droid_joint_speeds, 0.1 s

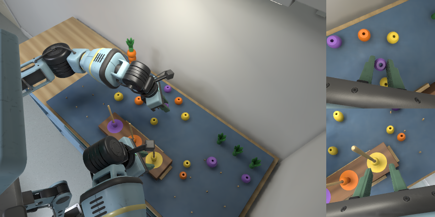R joints 140 36 -90 118 -103 87 82, 529 -118 110, 50 1 -87, 1 -100 -1, 36. L joints 126 17 -81 73 -107 78 38, 690 55 82, 44 -16 -88, -32 -95 1, 25. Torso joints 313. Base. Camera 449 -342 774, 27 47 -84, 88 -47 3

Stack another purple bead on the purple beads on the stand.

[0.22, 0.45, 0.14, 0.02, 0.18, 0.02, -0.42, 0.68, 0.21, 0.36, 0.13, 0.88, 0.13, 0.35, 0.48, 0.79, -0.007, 0.000, 0.000, 0.00]
